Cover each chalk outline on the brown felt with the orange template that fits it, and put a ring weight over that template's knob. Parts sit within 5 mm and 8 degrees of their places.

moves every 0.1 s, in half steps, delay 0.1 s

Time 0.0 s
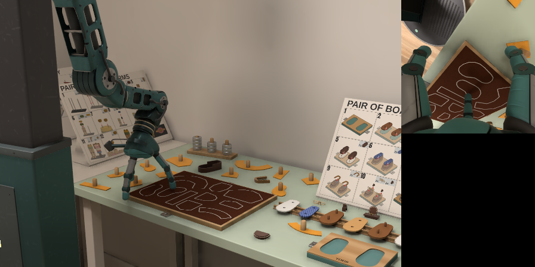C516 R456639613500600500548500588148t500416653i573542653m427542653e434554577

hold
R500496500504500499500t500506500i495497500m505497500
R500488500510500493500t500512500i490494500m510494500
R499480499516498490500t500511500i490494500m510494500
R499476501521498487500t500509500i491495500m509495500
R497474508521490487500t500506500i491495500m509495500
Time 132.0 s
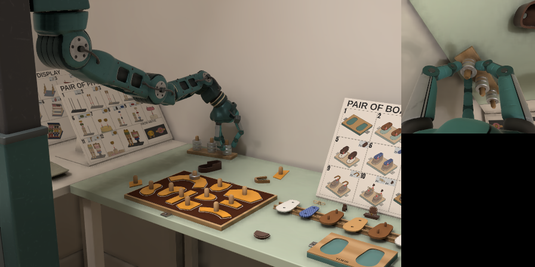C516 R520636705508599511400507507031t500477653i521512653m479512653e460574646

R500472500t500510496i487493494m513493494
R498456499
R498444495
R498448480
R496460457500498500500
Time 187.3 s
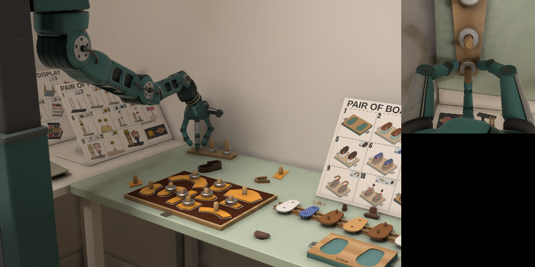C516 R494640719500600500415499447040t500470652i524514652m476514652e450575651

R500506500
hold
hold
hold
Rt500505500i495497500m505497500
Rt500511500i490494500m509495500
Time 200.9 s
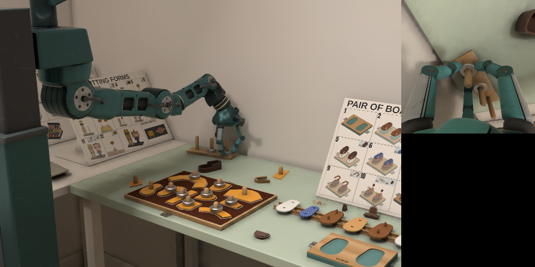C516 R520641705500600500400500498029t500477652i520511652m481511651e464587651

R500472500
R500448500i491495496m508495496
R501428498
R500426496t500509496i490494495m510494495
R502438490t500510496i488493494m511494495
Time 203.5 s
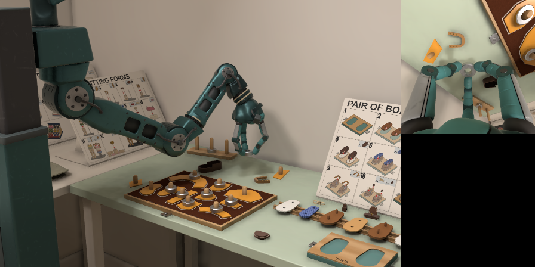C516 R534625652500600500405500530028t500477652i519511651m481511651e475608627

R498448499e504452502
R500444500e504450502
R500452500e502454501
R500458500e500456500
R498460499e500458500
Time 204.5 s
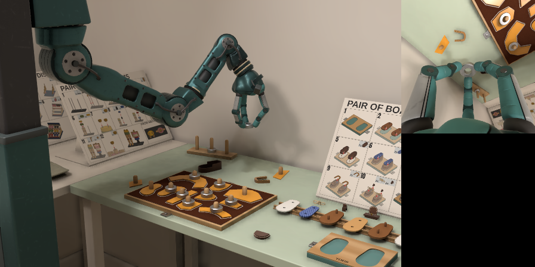C516 R534603652500600500405500530028t500477652i519511651m481511651e476587627

hold
hold
hold
R498502490500502500500
R496508474500504500500
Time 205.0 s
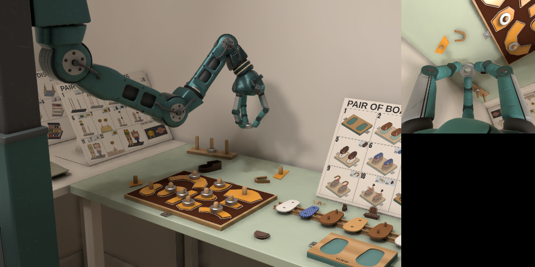C516 R534603652500600500405500530028t500477652i519511651m481511651e475586627

R493518451500508500500i489493495m511493495
R490524431500512500500
R489532415500516500500
R487538408499518502500
R486542405499518502500
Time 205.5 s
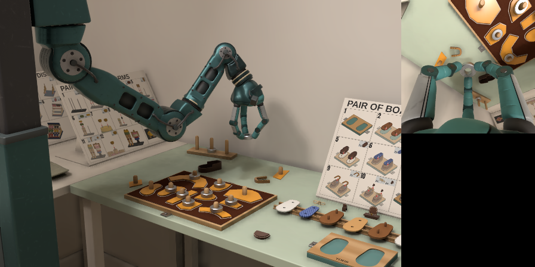C516 R532610636500600500408500540028t500477652i519511651m481511651e474595619

R487544408500520500500
R486548409500520500500i489493495m511492495
R487552414499518502500i489493495m511492495
R488554425499516502500i489493495m511492495
R492554442500514500500i489493495m511492495
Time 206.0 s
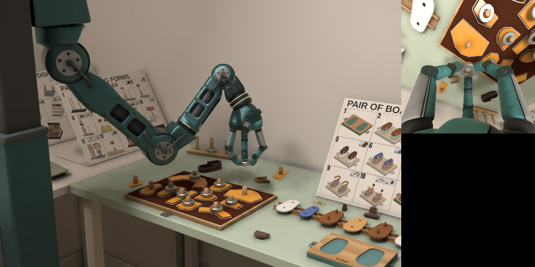C516 R529622613500600501416499554028t500477652i519511651m481511651e469607605

R494548463498510499500i489492495m511492495
R497540481i489492495m511492495
R499526493i489492494m511492494
R501512498i489492494m511492494
R500504500i489492494m511492494
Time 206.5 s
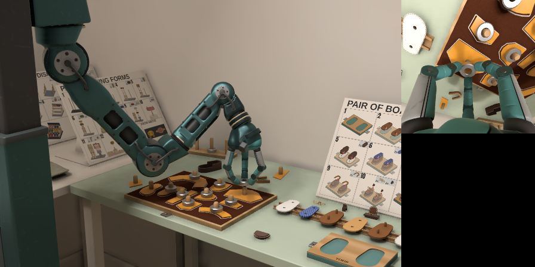C516 R528632606500600500419500559028t500477652i519511651m481511651e463613599

Ri489492495m511492495
Ri489492495m511492495
Ri489492495m511492494
Ri489492495m511492494
R500504500i489492495m511492494
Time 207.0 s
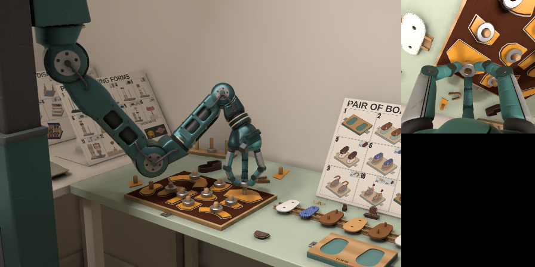C516 R528633606500600500419500559028t500477652i519511652m481511652e463613599

R499510502i489492494m510492494
R499518502i489492494m510492494
R499524502i489492494m510492494
R500524500t500509497i489492495m510492495
R500520500i490492495m510492495
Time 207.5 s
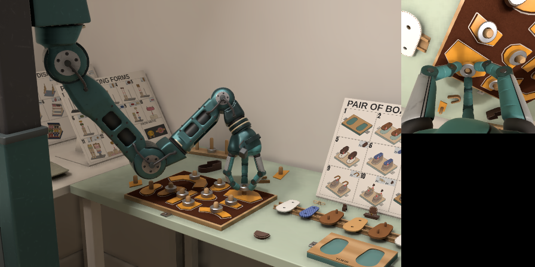C516 R528637606500600500419500559028t500477652i519511651m481511651e461615599

R500512500i490492495m510492495
R500508500i490492494m510492494
Ri490492494m510492494
Ri490492494m510492494
Ri490492495m510492495
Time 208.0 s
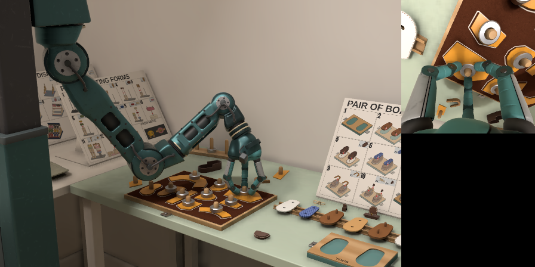C516 R528640606500600500419500559028t500477652i519511651m481511651e460616598

Ri490492495m510492495
Rt500507497i492494496m508494496
R500500500t500502499i497498499m503498499
Rt500499500i501500500m499500500
Rt500499500
R498496499t500498500i501501500m499501500
R498486499t500498500i502501500m498501500
R499472502t500494500i505503500m495503500
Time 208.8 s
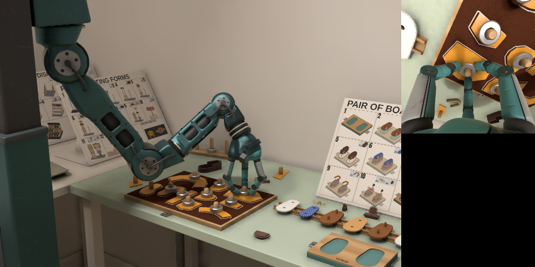C516 R528639606500600500419500559032t500475652i521512652m480512651e460616598

R498464514500498500500t500489500i511506500m489506500
R494460530500492500500t500485500i515508501m485509501
R488462560500484500500t500487500i513507501m487508501
R484466589500478500500
R479472611499474502500
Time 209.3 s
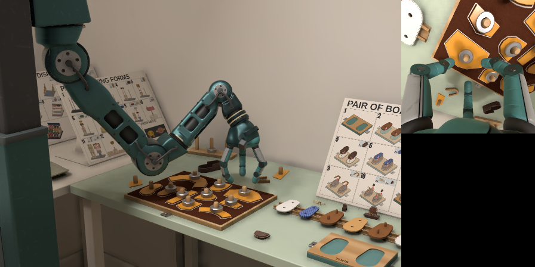C516 R527631612500600500416500555063t500459652i534520652m466520652e463613602

R479476621500470500500i502501500m498501500
R477480625502470501500
R475482624502472501500
R476482622502472501500
R477484625500472500500
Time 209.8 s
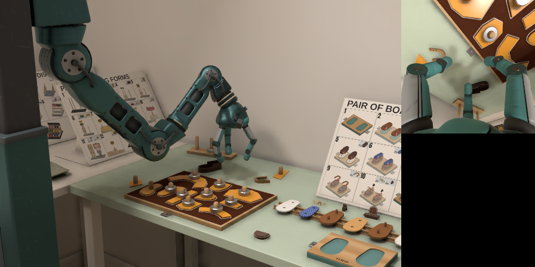C516 R521625643500600500405500532071t500456652i538522653m462522652e462607618

R477484625500474500500
R477486625503476499500
R477488625503476499500
R478488623502476501500
R478488623502478501500
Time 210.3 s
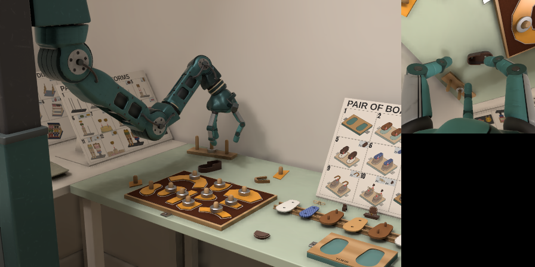C516 R514621675500600500400500509072t500456652i538522653m462522652e460597634

R478488619503480499500
R479490606503484499500
R484492593501486498500
R489494571501490498500
R491496551503494499500
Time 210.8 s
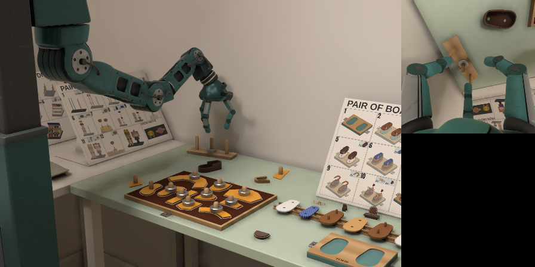C516 R509618704500600499400500492072t500456652i538522653m462522652e457578650

R496498529
R501498513502498501500
hold
hold
hold
